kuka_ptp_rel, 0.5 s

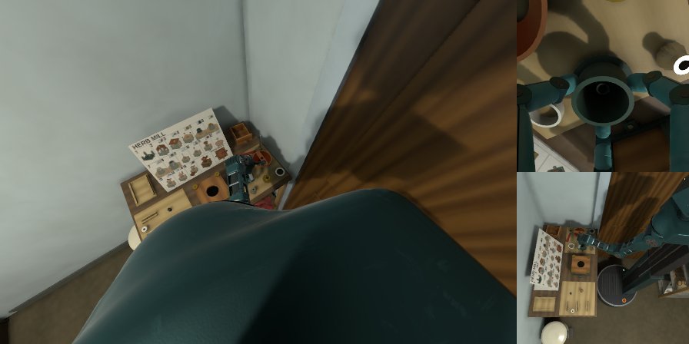R joints 23 14 73 -27 -55 -134, 463 -204 855, 1 0 -100, -52 85 0, 57, tips 0 -37 151, 32 18 151, -32 19 151. Torso joints 828. Base. Camera 84 -35 1702, 38 -25 -89, -55 -84 0

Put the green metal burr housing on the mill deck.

PTP_REL {A1 -3.70, A2 -2.28, A3 18.50, A4 1.62, A5 -16.18, A6 -4.31}
GRIP(42.1)
